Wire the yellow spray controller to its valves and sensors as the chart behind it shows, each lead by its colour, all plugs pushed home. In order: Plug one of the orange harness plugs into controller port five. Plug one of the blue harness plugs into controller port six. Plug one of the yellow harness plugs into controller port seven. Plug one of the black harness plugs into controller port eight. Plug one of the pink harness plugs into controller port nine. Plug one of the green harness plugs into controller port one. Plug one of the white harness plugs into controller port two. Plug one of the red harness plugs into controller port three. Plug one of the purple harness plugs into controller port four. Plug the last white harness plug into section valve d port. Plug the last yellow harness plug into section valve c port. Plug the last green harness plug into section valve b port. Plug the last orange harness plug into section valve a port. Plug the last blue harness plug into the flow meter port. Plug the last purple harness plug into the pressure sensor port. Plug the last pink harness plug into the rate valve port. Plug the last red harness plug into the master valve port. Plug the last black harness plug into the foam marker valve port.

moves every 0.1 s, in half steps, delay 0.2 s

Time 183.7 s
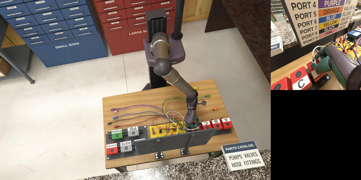C559 R568822361547576455433498426006t518532624i517561626m506545563r490543556l478542551e511713413

Rt497495500i498507499m500499504r500497504l501498505
Ri499503499m500499508r500498506l500499504
Ri499500500l500499503
Rm500500505l500500502
R493494507t500504500i500498500m500500504r500500504l501499504
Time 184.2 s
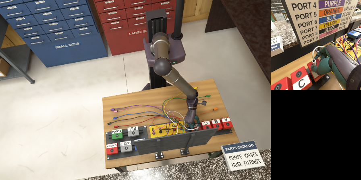C559 R568821361547576456433498426015t515526624i515568625m506543570r490540562l478540556e511712413

R485486515t500512497i501490497m500500501r500500502l501499502
R469472527t500505499i501495499m500500502r500500503l500499502
R456456538t501510497i502489497m500500498r500500499l500500499
R453446552500502500500t500494502i499505502m500500501r500500501l500500501
R458442560504508502500
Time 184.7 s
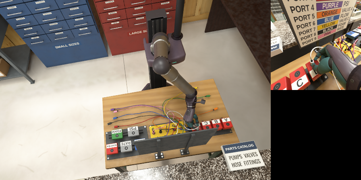C559 R564818364547576456433498426002t515534623i516560624m507543573r490540565l479539559e509708415

R473446574511524509500e509440535
R491454596520546518500e547448529
R505466611532564523500
R517480618540574524500
R523492615546578523500
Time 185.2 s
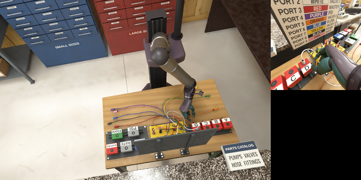C559 R559808379533583454420498440011t515528625i515566626m507543574r490540566l479539559e511697421

R527500609548580519500
R528506603551580513500
R529510597552580507500
R527512591552578501500e513558469
R526516587553578495500
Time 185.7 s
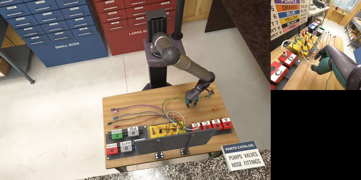C559 R562808400502596474401499490011t515528625i515566626m507543574r490540566l479539559e524701420

R524518585551578491500
R520522582550580485500
R520524582548580481500
R520528582547580474500
R520532586543580470500
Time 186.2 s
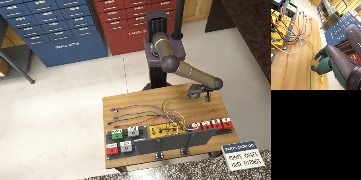C559 R567812418503600507409500542011t515528625i515566626m507543574r490540566l479539559e520711414

R519536588540580466500
R519542594534580461500
R520548598530580457500e361582498
R522558603526576456500e355612506
R524570605520570458500e366626513
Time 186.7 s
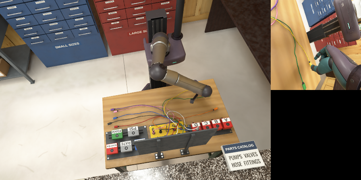C559 R572820436534592522444501583011t515528625i515566626m507543574r490540566l479539559e500723411

R525576593513556467500e406618513
R521574572508536479500
R516560546
R508538523
R503518510
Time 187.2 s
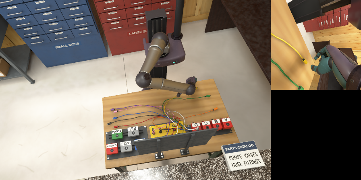C559 R577833452558580514476500597011t515528625i515566626m507543574r490540566l479539559e483743412

hold
hold
hold
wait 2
R504518500503498486500
R508536501507498475500
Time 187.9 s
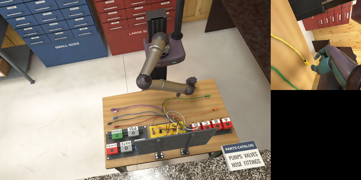C559 R578836453558580514476500597011t515528625i515566626m507543574r490540566l479539559e483745412

R508548499509498465500
R506548501510498463500
R504542500507498473500
R502536502504498484500
R500528502
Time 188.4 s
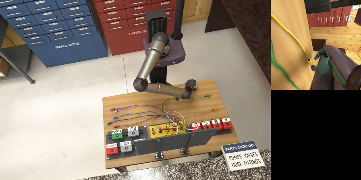C559 R580843453573566519475500597011t515528625i515566626m507543574r490540566l479539559e475763417

R500520502
R498512502
hold
hold
hold
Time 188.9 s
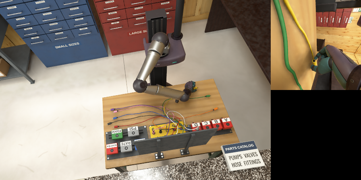C559 R580847453574564520474500597011t515528625i515566626m507543574r490540566l479539559e475767418

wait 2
Rt500507500i500494500
hold
Ri501494500
R500500500t501506500i501493500
Rt501504498i501494498
R500500500t501509497i502489496m500500498r500500498l500500498
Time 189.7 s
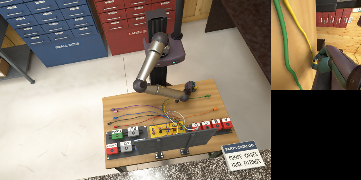C559 R580847453574564520474500597004t515534625i515562627m507543574r490540566l479539559e475767418

Rt502514495i503484494m500500497r500500497l501500497
Rt501513496i502487496m500500497
Rt501511496i502489496m500500497r500500497l501501497
Rt501513496i502488496m500500497r500500497
Rt501508498i501492498m500500497l500500498
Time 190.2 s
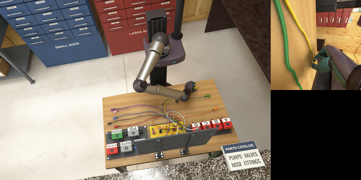C559 R580847453574564520475500597002t515534624i516560626m507543571r490540563l479539556e475767418

Rt501506498i501493498m500500497r500500497l500500498
Rm500500497
Rm500500497r499501498l500501499
Rm500501498l500501499
Rr499502499
R500484498
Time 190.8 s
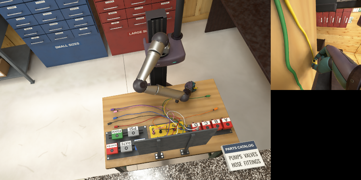C559 R580847453574564520475500597003t515534624i515560626m507544565r490541558l479540553e475767418

R501458492
R501424470
R502396440
R505386410498494504500
R507390390495480512500t500508498
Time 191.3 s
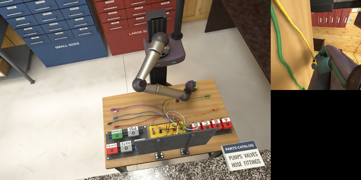C559 R580838449574564519475500597004t515534624i516560626m507545565r490542558l478541553e474761418

R511406385492464523500t500510497i501491497m500500499
R515420387485446535500t501511497i502490497r500501499l500501499
R520434397478436542500t501512497i502488496m500500498r500501498
R521444408472428543500t502514496i502487496
R520452416466426543500t502515496i502485495l500500499
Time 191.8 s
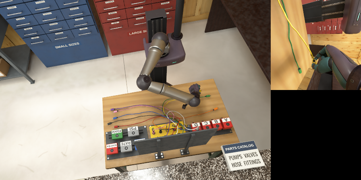C559 R581820427557576531452501587003t515534624i516560626m507545564r490543557l478542552e490743410

R518458423462426540500
R515462427458426536500
R513464431454426534500t502514495
R511468431451426527500
R511472433447426523500
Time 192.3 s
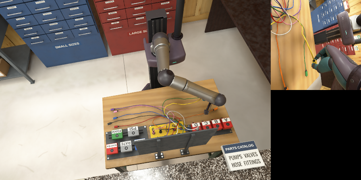C559 R583813412518594528415501553003t515535624i515560626m507545563r490543556l478542551e521730409

R508476435446424517500
R506478434444424513500
R504480434443424506500
R501482432444424500500
R499484430444424495500
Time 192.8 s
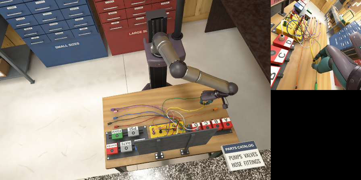C559 R584808397500600496400500505003t515535624i515560626m507545563r490543556l478542551e534718414

R497488427445424489500
R496492421447426485500
R496496417448426479500
R495502411452426475500
R495512405457428470500e424494493
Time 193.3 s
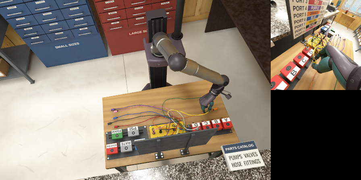C559 R585806380518591464410499455003t515535624i515560626m507545563r490543556l478542551e529707417

R494528415468440475500
R497542433480460482500
R498550458491478491500
R500546478
R499536492
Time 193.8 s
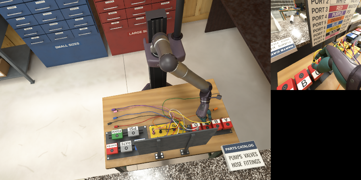C559 R585811364545578457432499427003t515535624i515560626m507545563r490543556l478542551e519709415

Rt501510497i502489496
Rt500507498i501492498
Rm500500501r500500501l501500501
Rt500507498
hold
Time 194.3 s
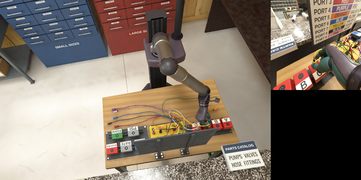C559 R586816363546578457433499426003t515535624i515561626m507545563r490543556l478542551e520713413

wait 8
R496504504496500498500
R495510506492500495500
R495512506
R497510506
R498508504
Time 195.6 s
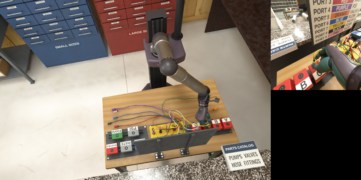C559 R585816363547576456433498426003t515535624i515561626m507545564r490543557l478542552e520715413

R498508502
R498508502
R498510502
R498510504
R498508504
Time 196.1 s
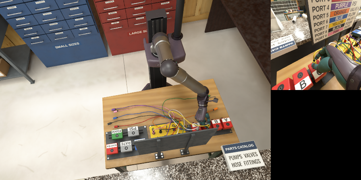C559 R585819363548576455433498426003t515535624i515561626m507545564r490543557l478542552e520716412

R500506504
Rt501509498i502490497
Rt501510497i502488496
Rt501511497i502487496r500500499
Rt501513496i502486495m500500499l500500499
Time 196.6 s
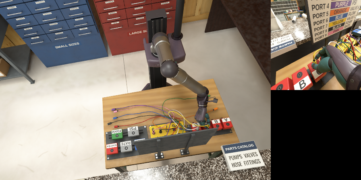C559 R585820363547575455433497426003t516535624i516561626m507545564r490543557l478542552e521717412

Rt501514495i503484494
R498504504t502523491i504477490
R498508504t503530486i505470485
R498512504t503531486i505469485
R497514506
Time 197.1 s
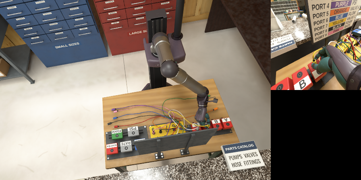C559 R585820363547575455433498426002t516535624i517560626m507545563r490543556l478542551e521717412

R497516506
R499518506
R499522506
R499524506
R499524506
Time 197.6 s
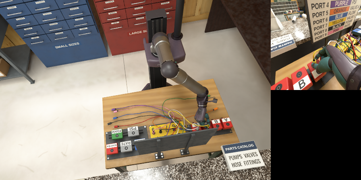C559 R585821363548575454433497426001t517536624i516560626m507545563r490543556l478542551e521718411

hold
hold
hold
R500508504t501527488i505472487l500500501
R500502504t499513495i502486494m499500502r500500503l501498502
R500498504t498497499i500501499m499499506r500497505l501498504
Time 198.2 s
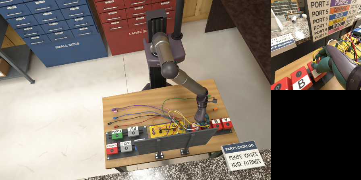C559 R585822363548575454433497426001t518536624i516560626m507545563r490543556l478542551e522719411

R500496504t498491500i499507500m499499510r500498505l501498507
Rt497490500i499508500r500499503
Rt498492501i499507500m500500505r500500502
R498494502t499497500i499503500m500500502r500500502l500500502
Rt500500501r500500502
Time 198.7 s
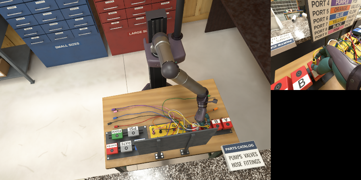C559 R586822364547576455433498426013t515527624i515567625m506543573r490541562l479539558e521718411

Rt500501500m500500501r500500502
Rr500500502
R491494505t500504499i500497499
R483486514t501511498i502490498m500500498r500500499l501500499
R469472525t501504499i501496499m500501500r500500501l501500500
R456456538t501512497i502488497m500500498r500500499l500500498e463456512
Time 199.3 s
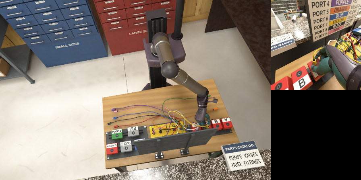C559 R585821364547576455433498426012t515528624i515567625m506543574r490541565l478539560e521717412

R455448550502504502500t500495501i499504501m500500501r500500501l500500501e464450517
R460444556506512505500m500500501r500500501e480444522
R479452566513528511500e516456522
R498462578522550518500
R515478588532566523500
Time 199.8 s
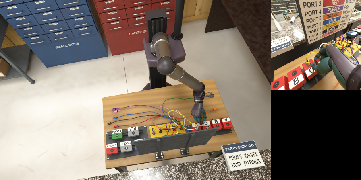C559 R578813372545577454431498428009t515530624i516564625m506544574r490540566l479539560e516708415

R525490591540576524500
R530500587546580521500
R532506582549582517500
R533508576551582511500e558568486
R531512571552582505500
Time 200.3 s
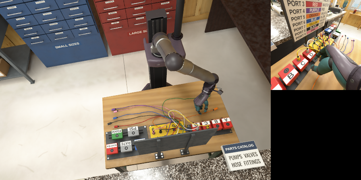C559 R580810388514591460406499466011t515528624i515566625m506544574r490540566l479539560e531710416

R530516567552582499500
R526518563551582495500
R526520561549582489500
R522522558548582483500
R522524558544582478500
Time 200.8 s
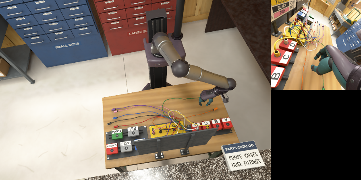C559 R585813402498600491402500521011t515528624i515566625m506544574r490540566l479539560e536724413

R520526558543582472500
R520530560539582468500
R520532562536582463500
R520536566532582461500
R521542570528582457500
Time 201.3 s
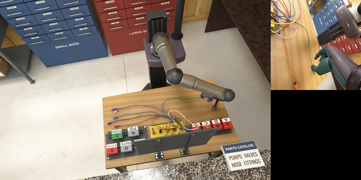C559 R591818415517597517428501569011t515528624i515566625m506544574r490540566l479539560e523735408

R523548575522580456500
R525556577518578456500
R525560571512564463500
R520564558507542475500
R516554540503520486500
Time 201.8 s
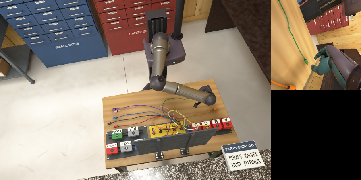C559 R596827428552585513474501597011t515528624i515566625m506544574r490540566l479539560e498749408

R510538521
hold
R500506504
hold
hold
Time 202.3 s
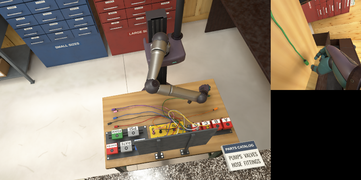C559 R600835434560580508487500599011t515528624i515566625m506544574r490540566l479539560e495756409

R502518500501498486500
R506536501503498474500
R506548499506496464500
R504548500506496462500
R502542500505498472500
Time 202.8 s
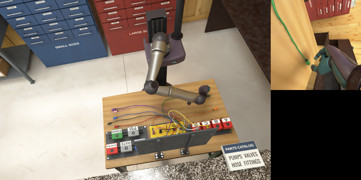C559 R601840434568573509486500599011t515528624i515566625m506544574r490540566l479539560e492764411

R500536502
R498528502501500494500
R498520502
hold
hold
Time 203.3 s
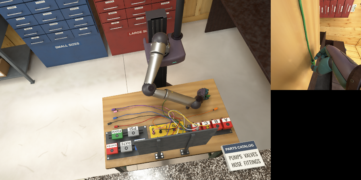C559 R601846434576564512485500599011t515528624i515566625m506544574r490540566l479539560e490775415

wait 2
Rt500504500i500497500
hold
Rt500504500
Rt500504500i500497500
Rt500504500i500497500
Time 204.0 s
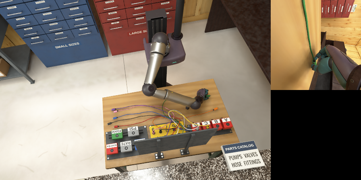C559 R601847434576564512485500599007t515532624i516563625m506544574r490540566l479539560e490775416

Rt500504500i500497500
Rt500501500i500499500
Rt501506498i501493498m500500498r500500498l500500498
Rt502512496i502488496m500500497r500500497l501500497
Rt501513495i502487495m500500497
Rt501514496i502487496m500500497r500500497l501501497
Rm500500497r500500497
